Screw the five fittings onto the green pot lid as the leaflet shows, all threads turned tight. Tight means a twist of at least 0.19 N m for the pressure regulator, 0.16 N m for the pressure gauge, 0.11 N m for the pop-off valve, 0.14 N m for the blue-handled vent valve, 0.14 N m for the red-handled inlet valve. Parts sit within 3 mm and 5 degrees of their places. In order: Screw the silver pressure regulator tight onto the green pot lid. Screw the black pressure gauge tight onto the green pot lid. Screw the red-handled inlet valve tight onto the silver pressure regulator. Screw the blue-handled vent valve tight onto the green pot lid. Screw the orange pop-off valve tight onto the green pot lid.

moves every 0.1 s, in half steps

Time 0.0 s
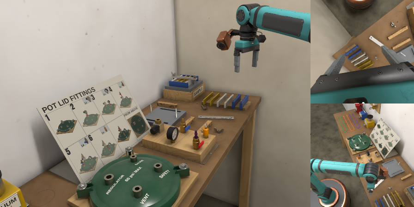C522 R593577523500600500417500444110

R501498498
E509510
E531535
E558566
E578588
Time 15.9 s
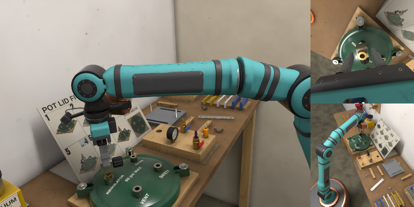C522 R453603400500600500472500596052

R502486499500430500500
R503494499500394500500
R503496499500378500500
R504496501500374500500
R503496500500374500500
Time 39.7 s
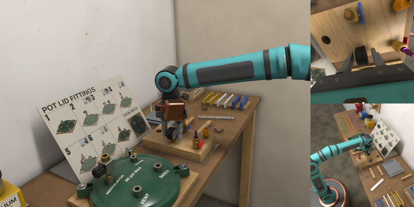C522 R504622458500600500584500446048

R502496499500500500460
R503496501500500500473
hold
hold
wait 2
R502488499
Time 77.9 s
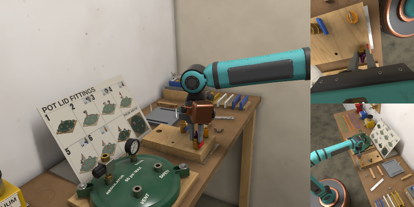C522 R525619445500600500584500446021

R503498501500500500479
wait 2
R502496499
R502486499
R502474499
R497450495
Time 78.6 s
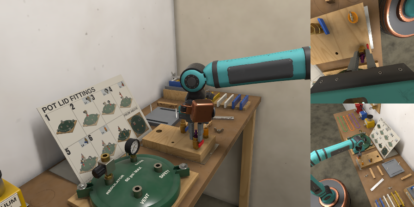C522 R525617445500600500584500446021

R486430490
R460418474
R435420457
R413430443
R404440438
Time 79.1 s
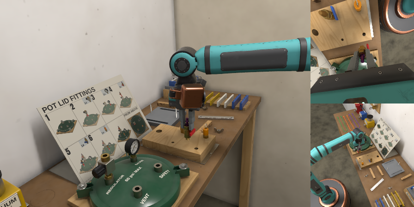C522 R517603440500600501584500445021

R401446436
R399446435
R399446435
R399448435
R399452435
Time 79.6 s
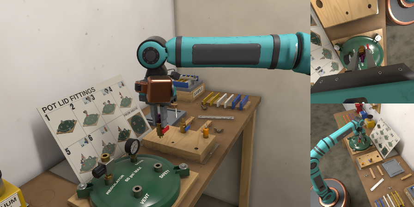C522 R491590424501600501584500446021

R399458434
R397464431
R395468432
R394470430
R396474434
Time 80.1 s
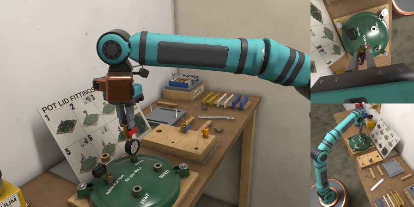C522 R468582409500600501584500446021

R410490441
R430506454
R459518470
R482520486
R498516497
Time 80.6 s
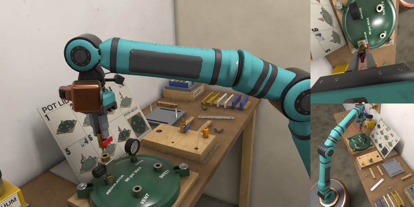C522 R453583400501600500584500446021

hold
hold
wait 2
R504500499
R504504499
R504508499
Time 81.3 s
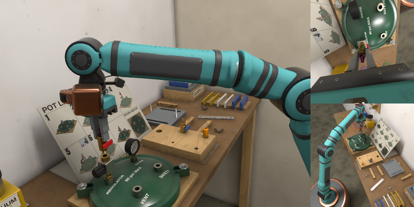C522 R453586400500600500584500446021

R503508498
R502510499
R503508501
R503510501
R504508499
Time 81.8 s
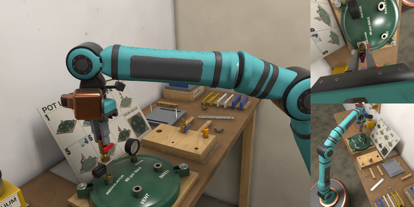C522 R453588400500600500584500446021

R504510499
R503510501
R504496499
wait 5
R504496499500508500500
R504496499500542500500
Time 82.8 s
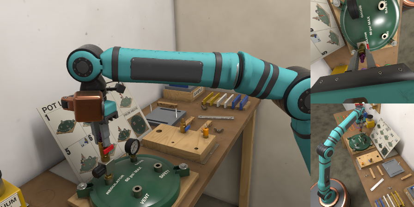C522 R453590400500600500583500445021

R504496499500584500500
R504496499500612500500
R504496501500624500500
R504496500502626501500
R504496500502626501500
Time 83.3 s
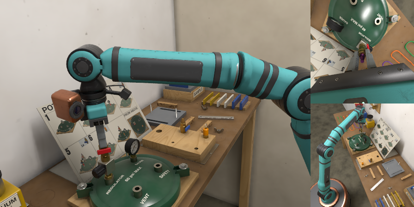C522 R453590400500600500520500402021

R504496501502626500500
R504496500500626500500
R504496501502626500500
R504496500502626499500
R504496499502626499500
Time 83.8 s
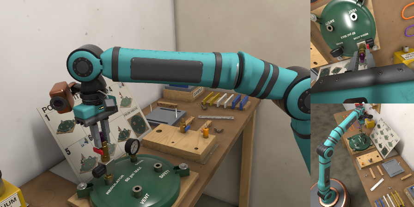C522 R453590400500600500431500427021

R504496501501626499500
R504496501501626498500
R504496500501626498500
R504496501500626498500
R504496500500626498500
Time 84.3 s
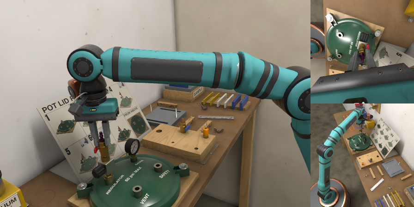C522 R453590400500600500401500515021

R504496501500626498500
R504496500499626498500
R506496501500626500500
R506496500500618500500
R504496501500582497500
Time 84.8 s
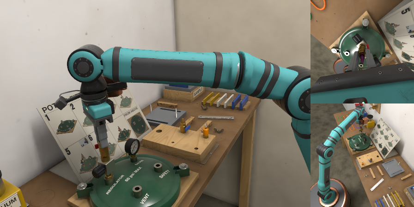C522 R453590400499600500455500589021

R504496500501542498500
hold
hold
hold
R506496502500494500512
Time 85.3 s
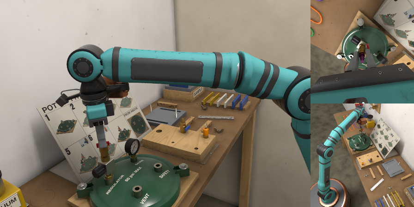C522 R453590400500600500472500596021

R504496501500482500500
R504496501501446498500
R502496499501408498500
R503498499500382500500
R503496499500374500500
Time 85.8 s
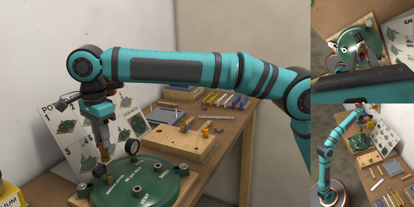C522 R453590400500600500431500573033

R504496499500372500500
R503496498500372500500
R504498498500370500500
R504496501500370502500
R504496500500372502500
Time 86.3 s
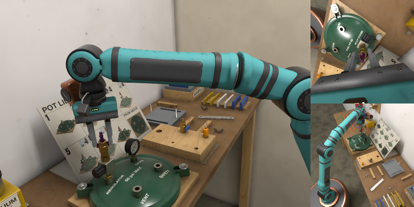C522 R453590400501600500404501472033

R502496500500372502500
R503498499500372500500
R503498499500370500500
R503496500499372499500
R503496501498372501500
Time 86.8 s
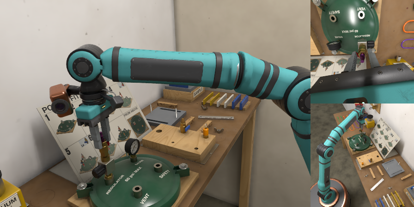C522 R453590400500600501471501404033

R503498501498372501500
R504498499500370500500
R504496498500370500500
R502496498500372500500
R502496501500372500500
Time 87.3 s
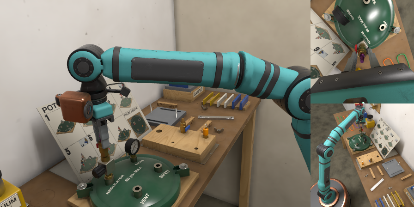C522 R453590400500600500557501418033

R503496500500372500500
R503498500500370500500
R503496498499372498500
R502496499499372498500
R502496500500372500500
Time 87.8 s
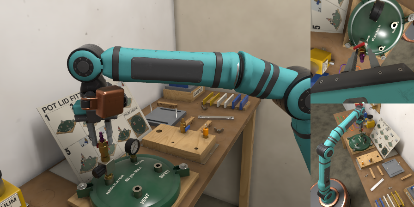C522 R453590400500600500599500513033

R502498500500370500500
R504498499502378501500
R503498499502416501500
R504498498500458500500
R504496498500488500500
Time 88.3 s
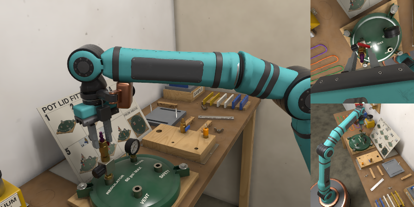C522 R453590400500600500570501572033

R503496500500498500467
R503496500
hold
hold
R503496500500508500500
R503498500500546500500
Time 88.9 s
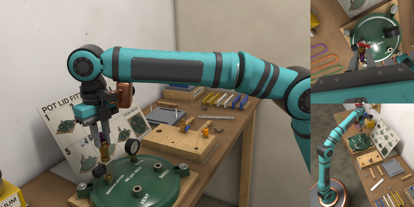C522 R453590400500600499569501572021

R503498500500588500500
R504498501500618500500
R504498501500628500500
R504498502500630500500
R504498501500630500500
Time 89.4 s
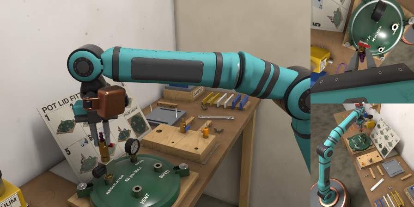C522 R453590400499600500600501498021

R504498500500632500500
R504498501500632500500
R504498500500632500500
R506498501500630500500
R504498501500630500500
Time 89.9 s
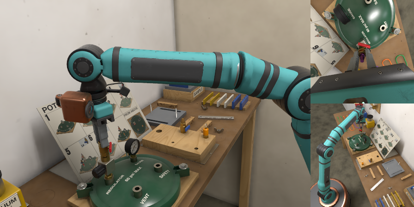C522 R453590400500600500560500420021

R504498500500632500500
R504498500500632500500
R504498501500632500500
R504498500500630500500
R504498501500630500500
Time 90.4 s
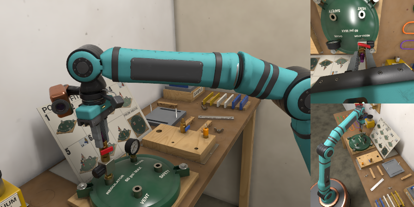C522 R453590400500600500455500410021

R504498500500632500500
R504498499500632500500
R504498501500632500500
R504498500500630500500
R504498499500632500500
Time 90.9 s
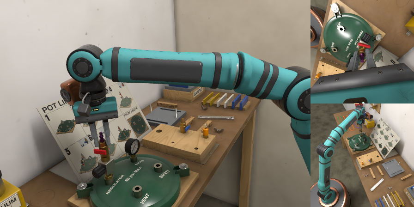C522 R453590400500600500401500490021

R504498500500632500500
R504498500500632500500
R504498501500630500500
R504498500500630500500
R503498500500624500500
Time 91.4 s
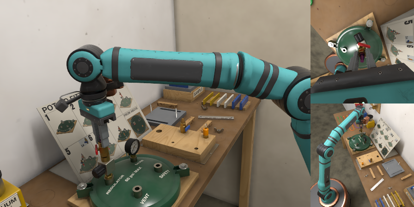C522 R453590400500600500438500579021

R503498500500586500500
R504498500500544500500
hold
hold
hold
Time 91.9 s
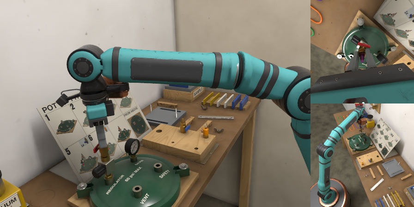C522 R453590400500600500472500596021

R502496499
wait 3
R504496501500494500512
R504498501500482500500
R504498501500446500500
R503498499500408500500
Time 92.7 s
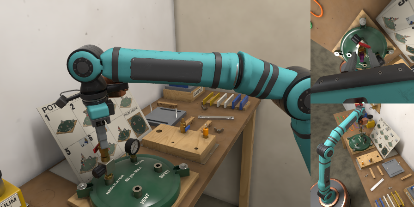C522 R453590400501600500454501589033

R503496499500382500500
R503496499500374500500
R504496499500372503500
R504498499499370503500
R504496498501370502500
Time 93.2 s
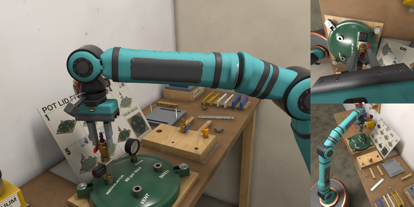C522 R453590400500600500401500512033

R502496500500370500500
R502498500500372500500
R504498501500372500500
R504496500499372502500
R503496499499372502500
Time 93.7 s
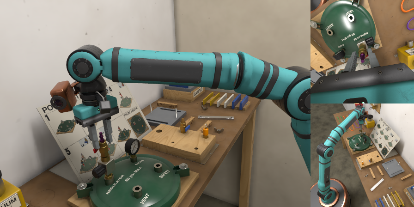C522 R453590400501600501429501430033

R503496500499372501500
R503498501500372500500
R502496499500370500500
R502496500500370500500
R502496500500370500500
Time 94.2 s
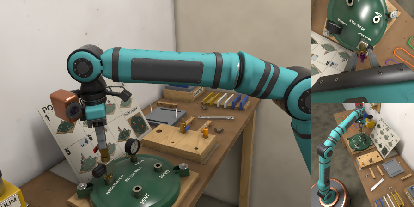C522 R453590400500600501530501405033

R504498499500372500500
R504498500500372500500
R503496500498372499500
R503496500499372499500
R502496499500372500500
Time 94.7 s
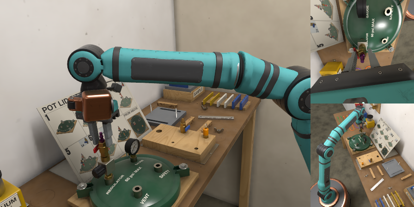C522 R453590400500600500596500473033

R504498499500370500500
R504496497502370500500
R504498498502372500500
R502496499500380500500
R503496499500416500500
